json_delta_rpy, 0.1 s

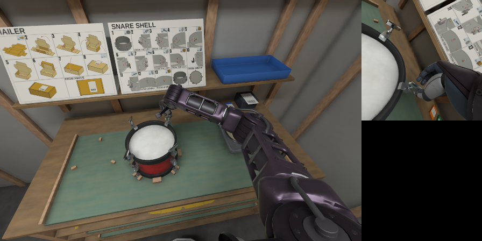R 612 -165 229, 4 -18 -98, 98 22 0, 16, tips 13 25 104, 20 54 105, 5 54 105, -8 34 54, -18 33 49. Base. Head -22 46. Camera 126 -33 708, 64 -26 -72, -37 -93 0

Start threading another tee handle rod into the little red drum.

{"arm": {"position": {"x": 1.7, "y": 7.3, "z": 8.7}, "rotation": {"roll": -0.1, "pitch": -0.4, "yaw": 2.5}, "grip": 0.21}}
